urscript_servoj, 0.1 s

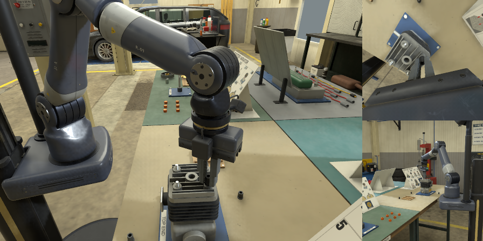R joints 50 38 70 0 72 87, 390 -393 192, 0 0 -100, 68 -73 0, 12. Torso joints 540. Base. Camera 243 -713 505, 25 86 -46, 96 -29 -3
servoj([0.8711, 0.6716, 1.2171, -0.0049, 1.2533, 1.5228])
rq_move(226)
set_torso([0.540])
set_base([0.000, 0.000, 0.0000])

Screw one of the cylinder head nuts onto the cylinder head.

servoj([0.8731, 0.6680, 1.2273, 0.0030, 1.2433, 2.0157])
rq_move(238)
